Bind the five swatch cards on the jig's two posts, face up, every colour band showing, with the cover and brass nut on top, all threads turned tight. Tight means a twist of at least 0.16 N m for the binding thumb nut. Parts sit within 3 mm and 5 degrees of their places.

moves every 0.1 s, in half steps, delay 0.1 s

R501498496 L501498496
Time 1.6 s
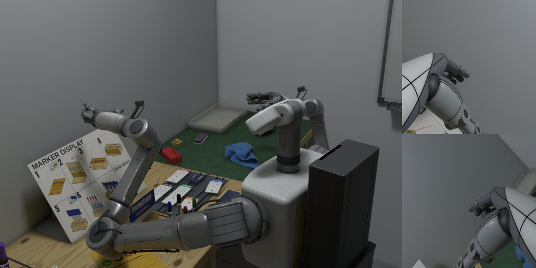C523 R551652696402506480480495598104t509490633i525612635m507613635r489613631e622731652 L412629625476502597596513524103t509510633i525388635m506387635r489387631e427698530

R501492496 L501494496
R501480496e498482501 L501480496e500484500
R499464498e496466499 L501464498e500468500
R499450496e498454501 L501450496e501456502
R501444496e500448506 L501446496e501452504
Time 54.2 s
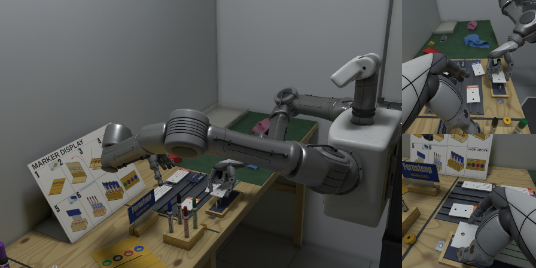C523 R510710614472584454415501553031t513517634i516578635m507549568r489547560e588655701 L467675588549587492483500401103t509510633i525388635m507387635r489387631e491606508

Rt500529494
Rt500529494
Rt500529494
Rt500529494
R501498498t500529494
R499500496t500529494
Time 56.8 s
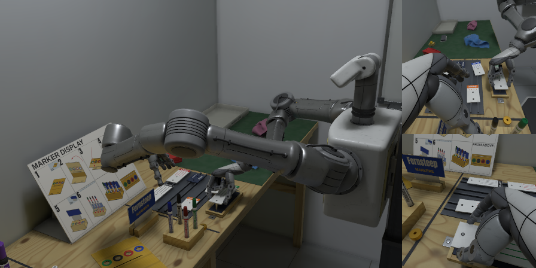C523 R509714609473584453415501552031t513517634i516578635m507549568r489547560e584659697 L466675588549587492483500401103t509510633i525388635m507387635r489387631e491606508

R502506501t498529494
R502504501t498529494
R502504499t498528494
R502504499t498528494
R502504501t498529494
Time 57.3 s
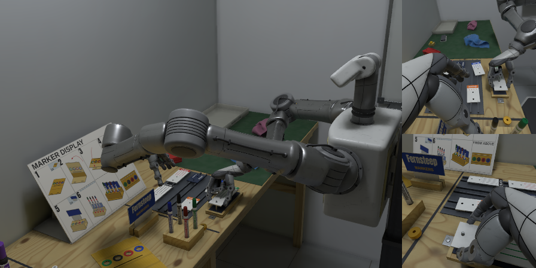C523 R508716609473584453415501552031t513517634i516578635m507549568r489547560e584660697 L466675588549587492483500401103t509510633i525388635m507387635r489387631e491606508

Rt498529494
R504500501t498529494
Rt498528494
Rt498528494
Rt498529494
Rt498529494
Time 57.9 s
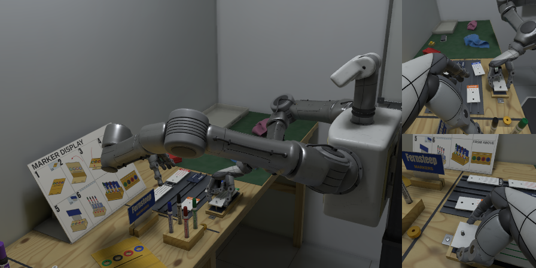C523 R509716610473584453415501552031t513517634i516578635m507549568r489547560e585661697 L466675588549587492483500401103t509510633i525388635m507387635r489387631e491606508

R502502501t498529494
R502504501t497528494
R502508499t497528494
R502510499t497528494
R502510501t497529494
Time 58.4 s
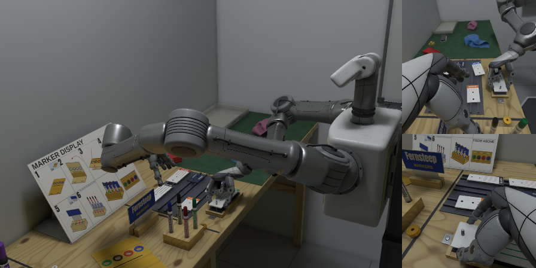C523 R508718609473584453415502552031t513517634i516578635m507549568r489547560e585662697 L466675588549587492483500401103t509510633i525388635m507387635r489387631e491606508

R502510501t497529494
Rt498515498i502486497
R504502501t500499500i500499500
Ri500501500
hold
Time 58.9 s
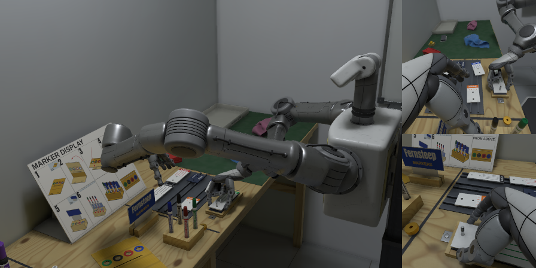C523 R509720610473584453415501552033t513515634i516579635m507549568r489547560e585664697 L466675588549587492483500401103t509510633i525388635m507387635r489387631e491606508

Rt500500499i500501500
Rt500499500
Rt499496500i500505500m500500501
Rt499494500i500510500m500499506r500498505
Rt499497500i500508500r500497507
Rt500501500m500500506r500497507
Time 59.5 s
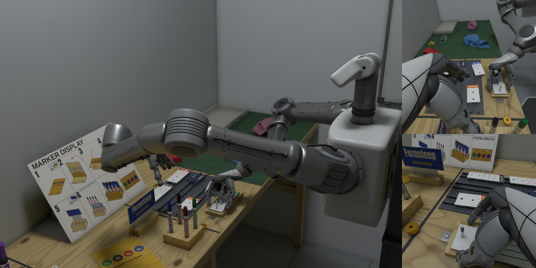C523 R509720610473584453415501552042t512510634i516588636m507548571r489545563e585664697 L466675588549587492483500401103t509510633i525388635m507387635r489387631e491606508

Rm500500506r500499506
Rm500499506
Rt500501500r500500503
hold
Rm500500501
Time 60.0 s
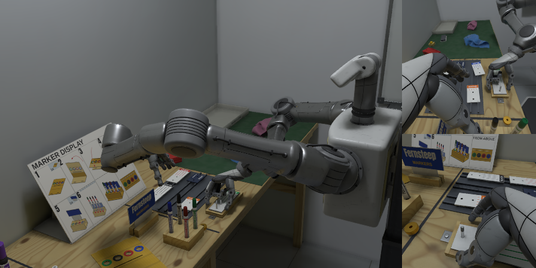C523 R509720610473584453415501552040t512512634i516590635m507547579r489543571e585664697 L466675588549587492483500401103t509510633i525388635m507387635r489387631e491606508

R502494499
R502486499
R500474500e494472505
R498460501
R488452507
R468456516
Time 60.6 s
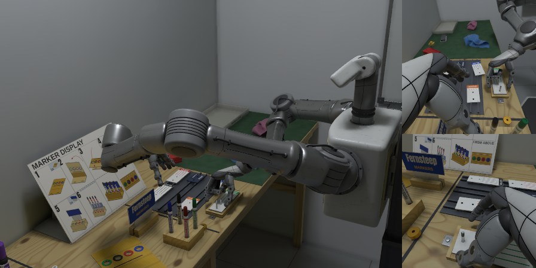C523 R508714610473584453415502552040t512512634i516590635m507547580r489543571e584658697 L466675588549587492483500402103t509510633i525388635m507387635r489387631e491606508

R445468526499500502500
R424482534e490476497
R409492540497500503500e484478491
R402496543
R400498544498500501500
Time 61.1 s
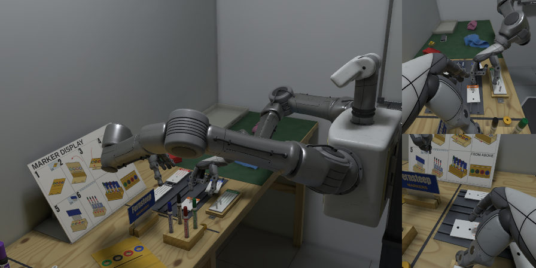C523 R491708617472583452415501552040t512512634i516590635m507547580r489543571e581652697 L466675588549587492483500401103t509510633i525388635m507387635r489387631e491606508

R400498544497500503500e468498474
R402502544e463502469
R404510545497502503500e459508463
R409518540e458512459
R421524535499502504500e464516460
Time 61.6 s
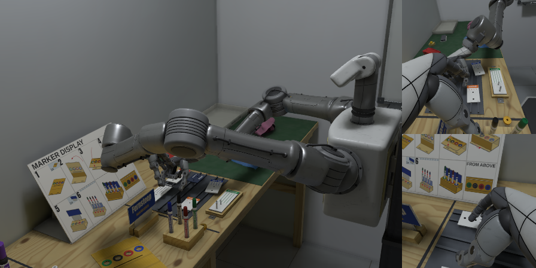C523 R464709629472582450414502552040t512512634i516590635m507547580r489543571e573650690 L466675588549587492483500401103t509510633i525388635m507387635r489387631e491606507

R440524526
R463518519
R480510511499500502500
hold
hold
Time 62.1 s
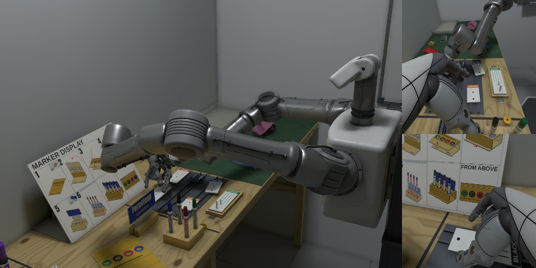C523 R449714635471581449414502552040t512512634i516590635m507547580r489543571e566652683 L466675588549587492483500402103t509510633i525388635m507387635r489387631e491606507

hold
hold
hold
R504500499
hold
hold
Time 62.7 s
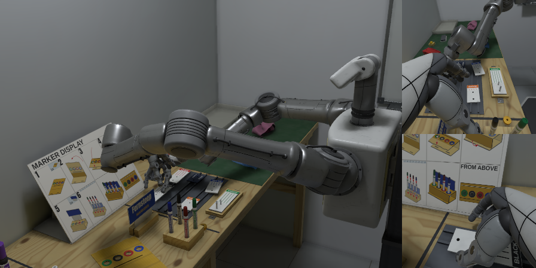C523 R449715635471581449414501552040t512512634i516590635m507547580r489543571e566653682 L466675588549587492483500401103t509510633i525388635m507387635r489387631e491606507

hold
R500510494
R495522488
R492530485500502500500
R491532487
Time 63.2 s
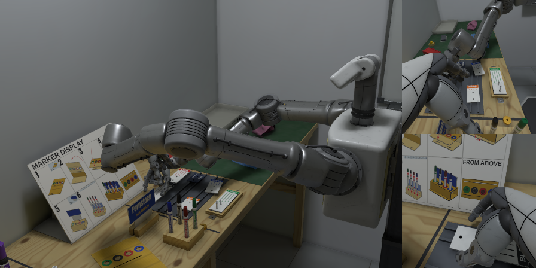C523 R448718633471581449415502552040t512512634i516590635m507547580r489543571e565655681 L466675588549587492483500401103t509510633i525388635m507387635r489387631e491607507

R497526489
R501514496
hold
R502502501t500501500
R502502501
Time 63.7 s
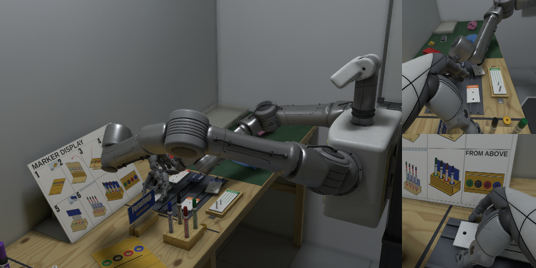C523 R447723631470581449415502552040t512512634i516590635m507547580r489543571e564660678 L467675588549587492483500401103t509510633i525388635m507387635r489387631e491606507

Rt500502500i500497500
Rt501505500i501493500
Rt501509500i500490500
Rt501510501i500489500
Ri500495500
Rt500502500i501495499
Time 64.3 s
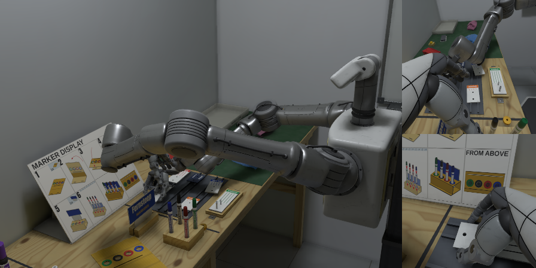C523 R447723631471581449415502552032t513516634i516581636m507547580r489543571e564660678 L466675588549587492483500401103t509510633i525388635m507387635r489387631e491607507

Rt500512498i502485497m500500497r500500497
Rt501522495i503476493
Rt502526494i503475493m500500496r500500497
Rt502530494i503474493m500500497r500500497
Rt502528494m500500497r500500497
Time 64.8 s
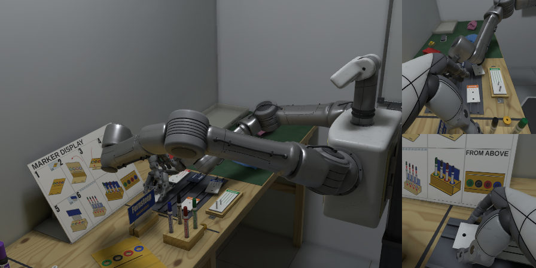C523 R447723631471581449415502552031t513516634i517578635m507547576r489543568e564660678 L466675588549587492483500401103t509510633i525388635m507387635r489387631e491607507

Rt502528494m500500497r500500497
Rt502528494m500500497r500501497
R503498503t502528495m500500497r500501497
R503492503t502528495m500500497r500501497
R506480500t502528494m500500497r500501497e496486499
